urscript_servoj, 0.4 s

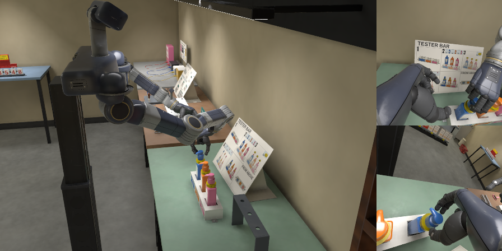R joints -15 66 -62 30 90 -90 -104, 457 114 1043, 0 -1 -100, -80 59 0, 40, tips 15 19 124, 24 74 126, 6 73 125, -10 40 66, -21 39 60. L joints 88 91 -127 105 1 13 132, 443 268 1128, 13 -73 -67, -99 -17 0, 37, tips 15 -11 124, 15 -83 125, 6 -43 74, -10 -41 66, -22 -39 59. Torso joints 793. Base. Camera 126 -1352 1797, 17 91 -38, 98 -18 -1
servoj([-0.2693, 1.1473, -1.0821, 0.5321, 1.5753, -1.5781, -1.8088]) # right
rq_move(149) # right
set_thumb([0.015, 0.019, 0.124]) # right
set_index([0.024, 0.074, 0.126]) # right
set_middle([0.006, 0.073, 0.125]) # right
set_ring([-0.010, 0.040, 0.066]) # right
set_little([-0.021, 0.039, 0.060]) # right
servoj([1.5309, 1.5827, -2.2117, 1.8276, 0.0148, 0.2218, 2.3099]) # left
rq_move(155) # left
set_thumb([0.015, -0.011, 0.124]) # left
set_index([0.015, -0.083, 0.125]) # left
set_middle([0.006, -0.043, 0.074]) # left
set_ring([-0.010, -0.041, 0.066]) # left
set_little([-0.022, -0.039, 0.059]) # left
set_torso([0.793])
set_base([0.000, 0.000, 0.0000])

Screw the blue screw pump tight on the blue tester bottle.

servoj([-0.2846, 1.1341, -1.1066, 0.4799, 1.5990, -1.5365, -1.8417]) # right
rq_move(184) # right
set_thumb([0.015, 0.025, 0.124]) # right
set_index([0.024, 0.067, 0.126]) # right
set_middle([0.006, 0.067, 0.126]) # right
set_ring([-0.010, 0.041, 0.066]) # right
servoj([1.5295, 1.5856, -2.2107, 1.8291, 0.0161, 0.2209, 2.3119]) # left
set_thumb([0.015, -0.010, 0.124]) # left
set_index([0.015, -0.084, 0.125]) # left
set_middle([0.006, -0.043, 0.073]) # left
set_ring([-0.010, -0.041, 0.065]) # left
set_torso([0.792])
set_base([0.000, 0.000, -0.0001])
